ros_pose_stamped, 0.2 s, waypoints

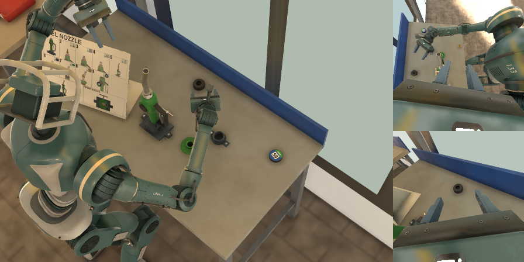R 607 -123 155, 60 64 -49, 72 -70 -3, 77. L 373 66 547, -18 -65 -74, -97 25 1, 38. Base. Camera -205 -977 1826, 34 39 -86, 66 -75 -8
right_pose: {position: {x: 0.6071, y: -0.1233, z: 0.1549}, orientation: {x: -0.798, y: -0.328, z: -0.459, w: 0.210}}
right_gripper: {position: 0.0765}
left_pose: {position: {x: 0.3734, y: 0.0663, z: 0.5470}, orientation: {x: 0.573, y: -0.736, z: 0.215, w: 0.288}}
left_gripper: {position: 0.0379}
base: {forward: 0.0000, left: 0.0000, turn_left: 0.000}

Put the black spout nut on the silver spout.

right_pose: {position: {x: 0.6400, y: -0.0773, z: 0.1153}, orientation: {x: -0.799, y: -0.318, z: -0.468, w: 0.204}}
left_pose: {position: {x: 0.3730, y: 0.0664, z: 0.5468}, orientation: {x: 0.573, y: -0.737, z: 0.213, w: 0.289}}
base: {forward: -0.0001, left: -0.0002, turn_left: 0.000}
